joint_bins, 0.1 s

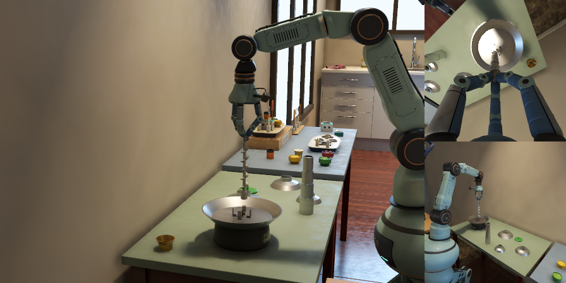R joints 9 8 88 2 74 -16, 452 -69 343, -1 1 -100, 99 10 -1, 4, tips 0 -12 145, 9 5 144, -7 5 144. Torso joints 187. Base. Camera 616 1469 650, -4 -98 -21, -100 4 0

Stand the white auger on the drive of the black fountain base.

128 128 131 128 125 128 0 128 128 128 128 128 128 128 128 128 128 128 128 128
